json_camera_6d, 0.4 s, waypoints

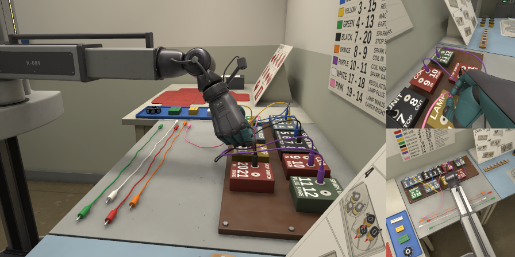R 147 32 702, 62 65 45, -4 60 -80, 0, tips 18 38 104, 19 58 104, 7 33 75, -8 30 68, -18 31 61. Base. Camera 314, -2 -95 -30
{"arm": {"position": [0.147, 0.032, 0.702], "rotation": [0.785, -0.476, -0.395, -0.043, 0.595, -0.802], "gripper": 0.000, "thumb": [0.018, 0.038, 0.104], "index": [0.019, 0.058, 0.104], "middle": [0.007, 0.033, 0.075], "ring": [-0.008, 0.030, 0.068], "little": [-0.018, 0.031, 0.061]}, "base": [0.000, 0.000, 0.000]}

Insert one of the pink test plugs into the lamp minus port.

{"arm": {"position": [0.146, 0.037, 0.702], "rotation": [0.792, -0.477, -0.382, -0.036, 0.588, -0.808], "gripper": 0.000, "thumb": [0.020, 0.060, 0.088], "index": [0.023, 0.040, 0.091], "middle": [0.007, 0.032, 0.071], "ring": [-0.008, 0.029, 0.063], "little": [-0.017, 0.031, 0.058]}, "base": [0.000, 0.000, 0.000]}
